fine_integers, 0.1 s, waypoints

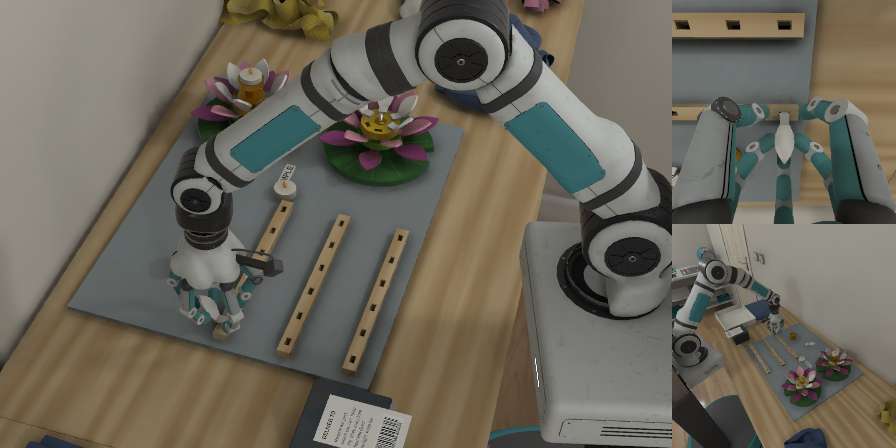R 610 -46 57, 0 0 -100, 94 34 0, 41, tips 0 -40 147, 39 -12 147, 12 14 146, -16 22 147, -16 -6 146. Base. Camera 429 962 1246, 0 -71 -71, -100 -3 3
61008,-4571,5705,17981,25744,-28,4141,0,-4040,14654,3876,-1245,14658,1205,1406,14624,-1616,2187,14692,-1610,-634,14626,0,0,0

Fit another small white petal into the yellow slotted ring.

60314,-5732,10815,17979,25740,-31,2712,0,-4055,14656,3903,-1250,14651,139,455,13917,-1599,2184,14696,-392,49,13915,-10,-23,0
